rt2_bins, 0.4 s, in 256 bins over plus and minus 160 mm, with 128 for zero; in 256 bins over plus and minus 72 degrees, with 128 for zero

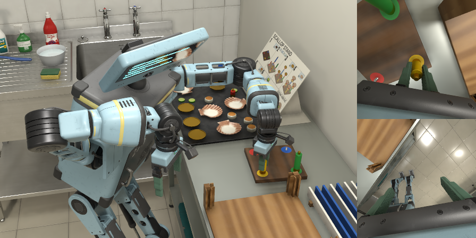R 333 -274 1190, 0 0 -100, 0 -100 0, 110. L 505 178 962, 0 0 -100, -13 -99 0, 23. Base. Camera 807 -1209 2092, -35 76 -55, 91 42 -1

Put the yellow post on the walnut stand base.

0 128 128 128 128 128 128 0 129 128 128 129 128 66 224 128 128 128
